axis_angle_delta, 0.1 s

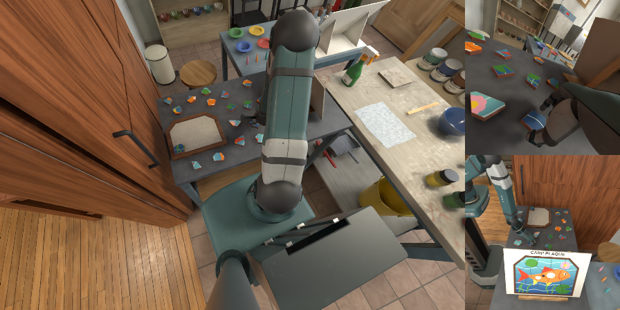R 481 -188 27, 12 14 -98, 75 -66 0, 30, tips 15 16 125, 15 77 126, 6 44 74. Base. Camera -4 149 817, 40 -17 -90, -40 -92 0

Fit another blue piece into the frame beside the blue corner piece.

position: 0.0 0.0 -0.9; rotation: 0.65 -0.28 -0.71 0.7; gripper: 2.4; thumb: 0.0 0.4 0.0; index: 0.0 -0.5 0.0; middle: 0.0 0.0 0.0
base: 0.0 0.0 0.0
